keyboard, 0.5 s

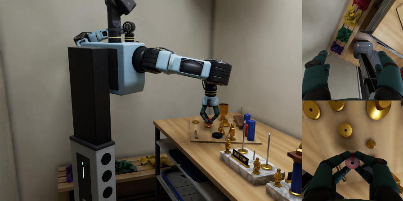R 309 461 1462, 0 100 1, 93 0 -38, 6, tips 19 -11 129, 19 11 130, -19 11 129, -19 -11 129. L -133 192 1775, 0 100 0, 73 0 -68, 112, tips 19 66 131, 19 -66 131, -19 -66 131, -19 66 131. Base. Camera 534, 0 23 97, 100 1 0

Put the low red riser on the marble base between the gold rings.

R> d24 r75 s100 e17 x6 thumb 0 1 -1 index 0 -2 -1 middle 0 -2 -1 ring 0 1 -1
